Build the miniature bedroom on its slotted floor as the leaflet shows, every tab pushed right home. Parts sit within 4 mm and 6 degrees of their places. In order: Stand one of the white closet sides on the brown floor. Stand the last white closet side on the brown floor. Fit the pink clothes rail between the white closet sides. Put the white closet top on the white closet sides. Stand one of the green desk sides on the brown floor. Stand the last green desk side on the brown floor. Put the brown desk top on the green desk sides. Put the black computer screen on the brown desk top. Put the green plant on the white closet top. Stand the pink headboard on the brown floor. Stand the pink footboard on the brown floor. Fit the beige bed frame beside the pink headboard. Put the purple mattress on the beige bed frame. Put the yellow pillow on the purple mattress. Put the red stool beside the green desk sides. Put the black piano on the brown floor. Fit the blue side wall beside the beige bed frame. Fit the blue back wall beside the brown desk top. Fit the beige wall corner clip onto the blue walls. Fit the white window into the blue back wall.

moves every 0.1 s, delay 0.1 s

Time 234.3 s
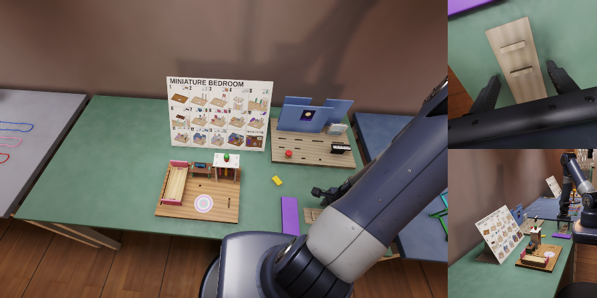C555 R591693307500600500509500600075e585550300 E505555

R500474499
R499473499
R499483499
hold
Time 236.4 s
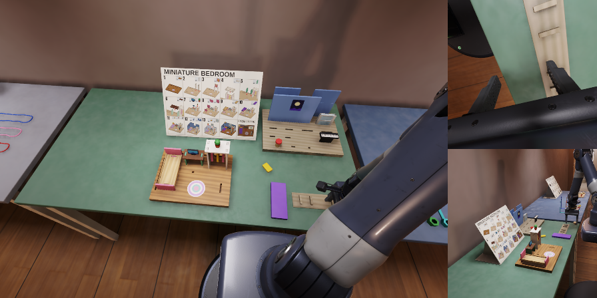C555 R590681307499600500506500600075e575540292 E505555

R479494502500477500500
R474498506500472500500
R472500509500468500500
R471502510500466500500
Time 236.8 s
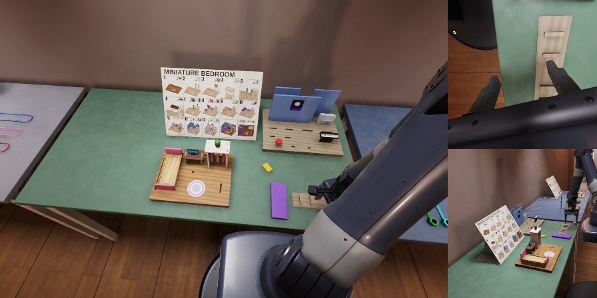C555 R579679310500600500463500593075e568538295 E505555

R471504511500466501500
R471506513500467501500
R471507514500467500500
R471508515500467500500
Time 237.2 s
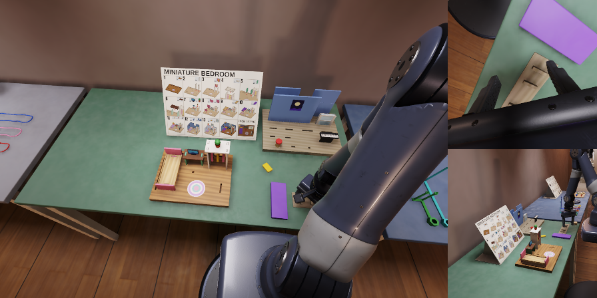C555 R568681315500600499426500567075e560539302 E505555

R471510515500468501500
R473511514500471501500
R476512512501475501500
R482513510501482500500
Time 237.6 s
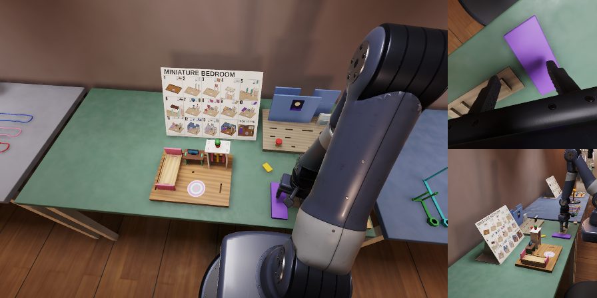C555 R555686321500600499404500526075e552544311 E505555

R489512506500489500500
R495507502
hold
hold
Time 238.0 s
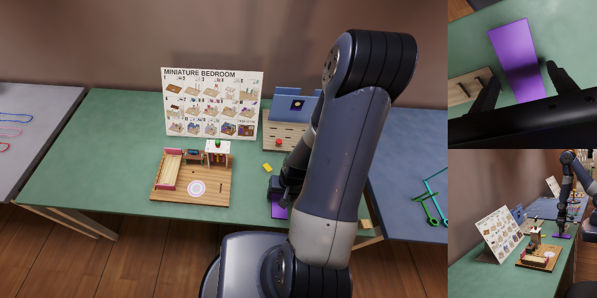C555 R551690323500600499401500512075e550547316 E505555

R500499500
R500500500
R501506500
R501511499
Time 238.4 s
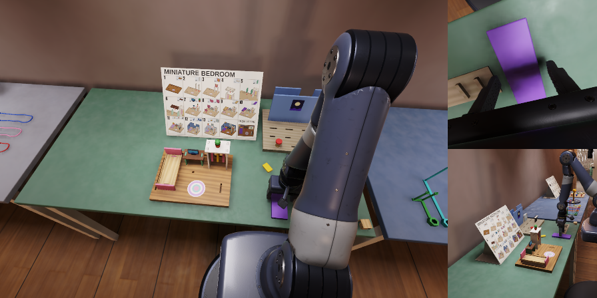C555 R551691324500600499401500513075e550548317 E505555

R501512499
R501509499
R501505500
hold
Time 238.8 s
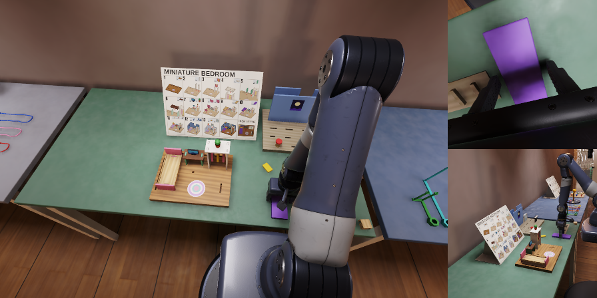C555 R551695323500600499401500513075e551552320 E505555

hold
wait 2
R500500499500500500460
R500500499500500500460
R500500499500500500460
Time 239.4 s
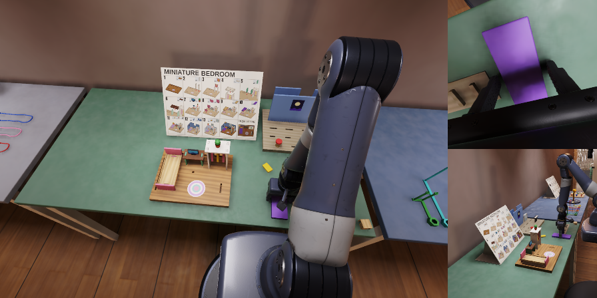C555 R551696323500600499401500513062e551552321 E505555

R501499499500500500460
R501499499500500500490
R500500500500500500490
R500498500500500500490
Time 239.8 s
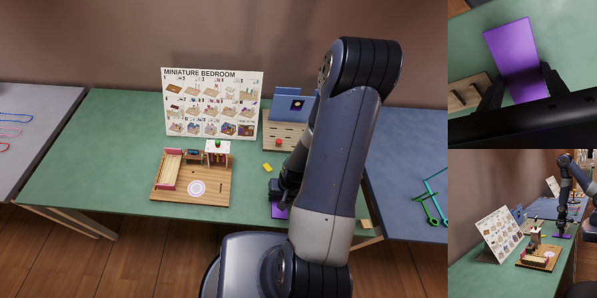C555 R551696323500600499401500513058e551552321 E505555

R500491499
R500483499
R500475499
R500472499
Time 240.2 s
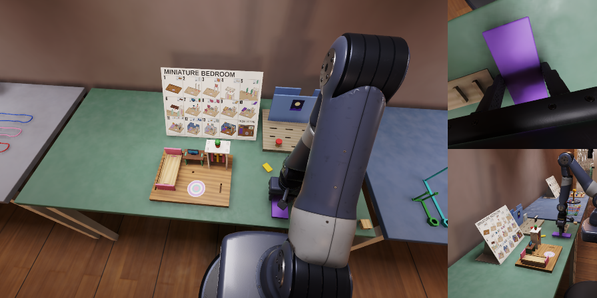C555 R551690323500600499401500513058e550546314 E505555

R501482500
R501494500
hold
hold
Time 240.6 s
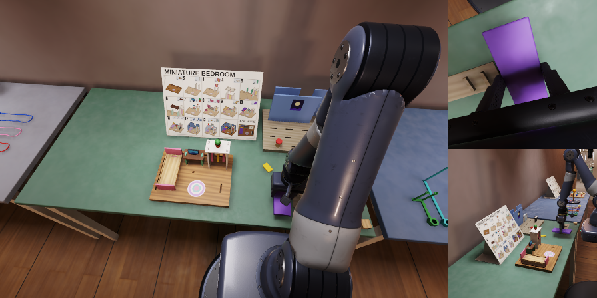C555 R551684323500600499401500513058e549542309 E505555

R491495502
R480489503
R465483502
R453480499500499500500
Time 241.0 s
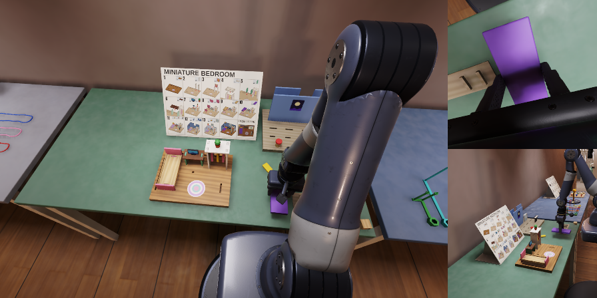C555 R545681324500600499401500513058e542539305 E505555

R445478496
R443477494500500500500
R443478495500500500500
R443479496500500500500
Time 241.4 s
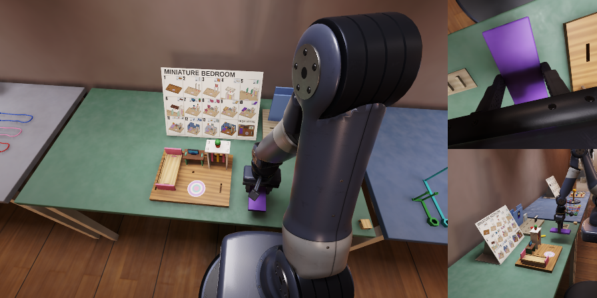C555 R521671323502600500401502512058e527533293 E505555

R442480499499499499500
R442481502
R441483506
R441486510500500499500
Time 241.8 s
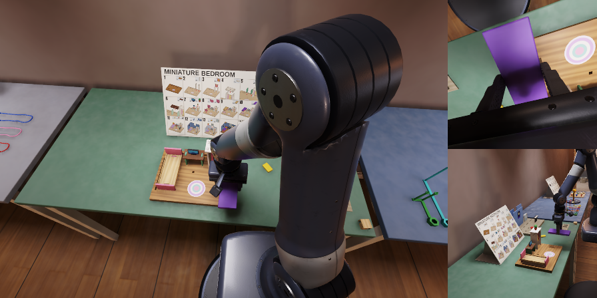C555 R496663323504600499401504511058e517532287 E505555

R442490515
R444493520500500499500
R445497526499499499500
R447502530
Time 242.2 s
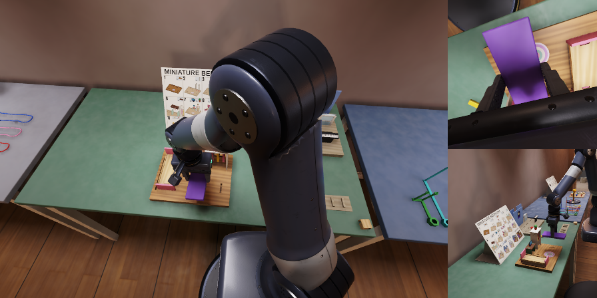C555 R471659331506600499401507511058e505539291 E505555

R451508534500500499500
R457513536
R466519532
R476523526501499500500
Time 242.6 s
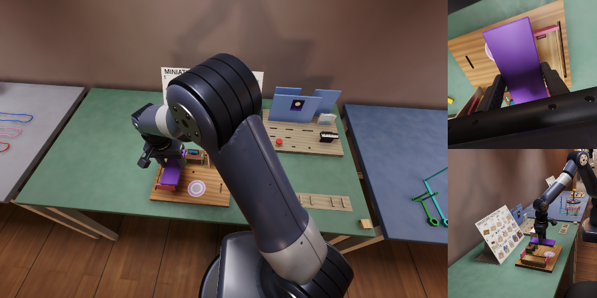C555 R450664345508600498401509511058e492553302 E505555

R487521515
R495516506
R499508501
hold
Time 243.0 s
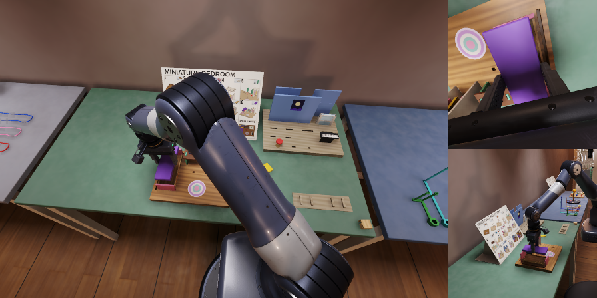C555 R445672351509600498401509510058e487560306 E505555

hold
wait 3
R502499499
hold
hold
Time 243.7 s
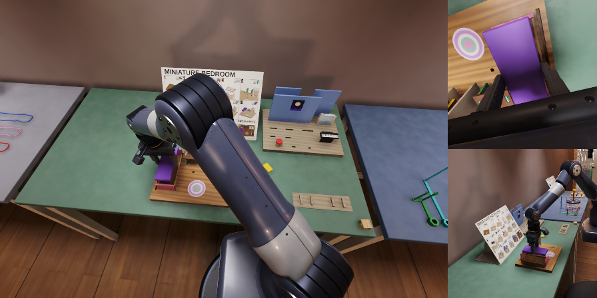C555 R445673351509600499401509510058e487560306 E505555

hold
R501505500
R501510501
R501511502
R501510502
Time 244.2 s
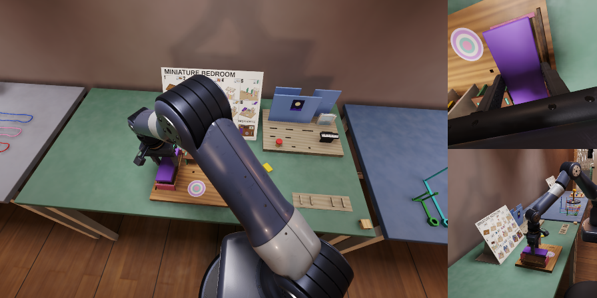C555 R445676351509600499401509510058e486562307 E505555

R501508501
R501507501
R501508500
R501509499
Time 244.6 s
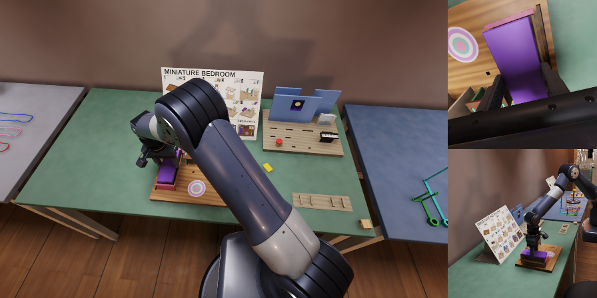C555 R445680352509600499401509510058e485564309 E505555

R500505499
hold
hold
hold
